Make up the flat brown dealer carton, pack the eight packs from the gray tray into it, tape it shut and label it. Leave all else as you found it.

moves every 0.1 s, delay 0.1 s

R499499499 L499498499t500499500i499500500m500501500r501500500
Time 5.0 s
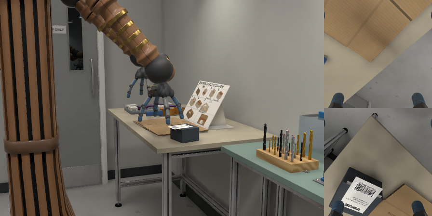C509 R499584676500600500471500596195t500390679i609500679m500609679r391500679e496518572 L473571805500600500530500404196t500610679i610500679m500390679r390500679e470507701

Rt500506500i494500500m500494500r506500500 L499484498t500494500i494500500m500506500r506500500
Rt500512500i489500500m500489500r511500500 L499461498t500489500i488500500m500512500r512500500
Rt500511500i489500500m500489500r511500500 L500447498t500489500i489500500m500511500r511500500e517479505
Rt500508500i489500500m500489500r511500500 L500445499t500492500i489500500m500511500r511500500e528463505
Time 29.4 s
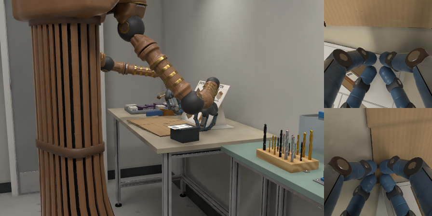C509 R561614751486595529534477591014t500483679i517500679m500517679r483500679e533559634 L531605844537592484415540534014t500517679i517500679m500483679r483500679e404521832

R483489485500498500500t500501500 L491511494500498500500
R480494485 L493511496
R480499487 L495512497e502504497
R481504489m501500500 L496512498
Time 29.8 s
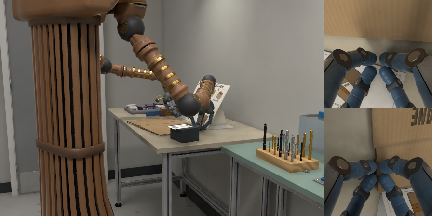C509 R553610745486595529532477592014t500483679i517500679m499517679r483500679e529560628 L528610842537591485414540531014t500517679i517500679m500483679r483500679e401525832

R485508494e494503495 L493507498500499500500
R490509498500499500500 L488501497500498500500
R493505503500497500500 L483499498500497500500
R494501507500494500500 L479499499500496500500
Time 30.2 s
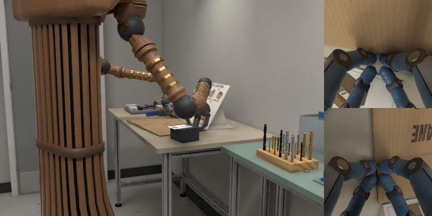C509 R548614743485594529531476592014t500483679i517500679m500517679r483500679e525562625 L525613841538592486413540530013t500516678i517500679m500483679r483500679e398526832

R496500509499493500500 L477500500499494500500t500501501
R496500510500493500500 L476500500499494500500
R497500510500494500500m499500500 L475500500500494500500t500501501e475503502
R497500509500493500500 L474499499500493500500e474502502
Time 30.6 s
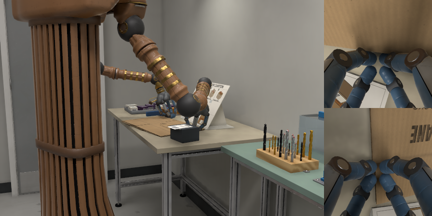C509 R547614747482595527522477595013t500484679i517500679m500516679r483500679e529561628 L515613841539592489411540522014t500516679i517500679m500483679r483500679e387528833

R497500510500493500500m499501500 L473499499500492500500e473504500
R497500511500492500500 L472500499500492500500e473506498
R497500511500492500500t500499500 L472500499500492500500e473506497
R498500512500492500500 L472500498499492500500e473505497
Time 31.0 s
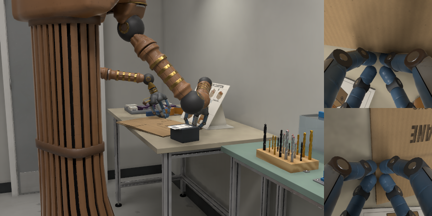C509 R546614752479595524510477597013t500484679i517500679m500517678r483500679e533559633 L503613842540591494409541511014t500517679i517500679m500483679r483500679e374530833

R497500513501491500500 L471499498499492500500
R497500514501491500500 L470500497500492500500
R497500515500492500500m500500501 L469500497500491500500
R497498513500492500500 L471498497500491500500
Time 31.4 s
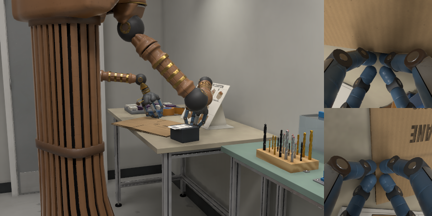C509 R545614757475595521498477597014t500483679i517500679m500517678r483500679e538556640 L490613841541591499409541499014t500516679i517500679m500483679r483500679e360533831

R498490505501495499500 L482489499499495500500
R500480495 L492480501498499500500
R499476488500500500500t500500501 L489477498496501499500
R496477485t500501500 L479478493493501498500e478492499
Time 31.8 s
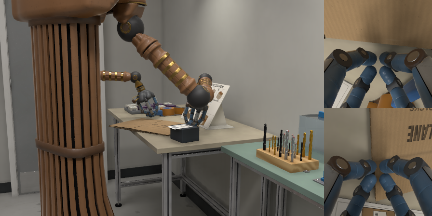C509 R545608758475595520491477597015t500483679i517500679m500517679r483500679e542553643 L483607841542591500409541493014t500517679i517500679m500483679r483500679e351533829

R492477484t500501500 L468481489490501496500e466495493
R490478483 L459482486488502495500
R488479482 L453483484487502494500
R488480482e501495488 L451484482486502494500
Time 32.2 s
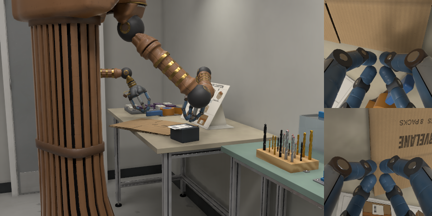C509 R541598752475595520492477597014t500483679i517500679m500517679r483500679e542552637 L468599835547587486412546487014t500517679i517500679m500483679r483500679e336532826

R489482484 L451485481485503494500
R491485486 L452485481484503495500
R493489489 L456487482486503496500
R495492492 L462488484488503496500e474500479
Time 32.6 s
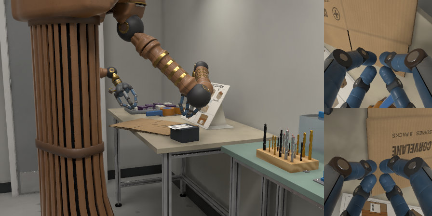C509 R537591745475595520492477597014t500484679i517500679m500517679r483500679e541551631 L447592827554578467416549479014t500517679i517500679m500483679r483500679e315533813

R497495495 L470491488490502497500
L479494492493502498500
L489497495496502499500
L497499498498501500500
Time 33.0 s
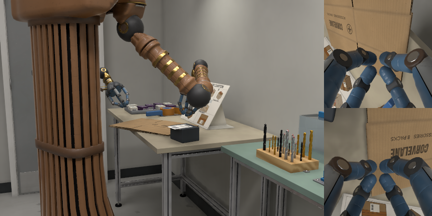C509 R536589743475595520492477597014t500484679i517500679m500517679r483500679e541551630 L436588822556571457417551476014t500517679i517500679m500483679r483500679e304534804

hold
hold
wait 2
R500499498 L500499498
L500499497
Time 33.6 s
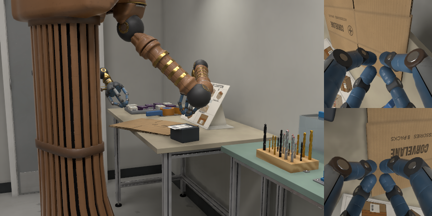C509 R536589743475595520492477597014t500484679i517500679m500517679r483500679e541551630 L435588822556571456417550475014t500517679i517500679m500483679r483500679e304534804

R500500498
R500500498
hold
hold
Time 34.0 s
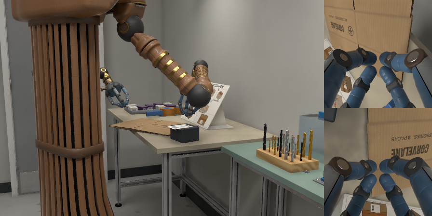C509 R536589743475595520491477597014t500484679i517500679m500517679r483500679e541551629 L435588822556571456417550475014t500517679i517500679m500483679r483500679e304534803

R498521500 L500522498
R495543501 L501543497e509517494
R494547502 L502545497e510517494
R496539501 L501537498e509514495
